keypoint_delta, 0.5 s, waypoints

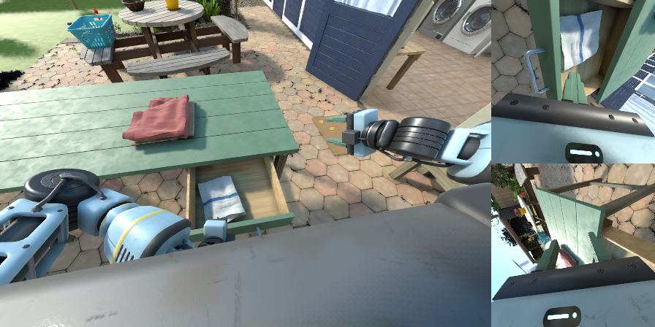R 265 356 377, -34 58 74, 24 81 -53, 56. L -68 502 131, 2 77 64, 3 -64 77, 0. Base. Head -10 55. Camera 1339, 0 82 57, 100 0 0

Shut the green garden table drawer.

R500500500 L526563458515448539513455547 E501500
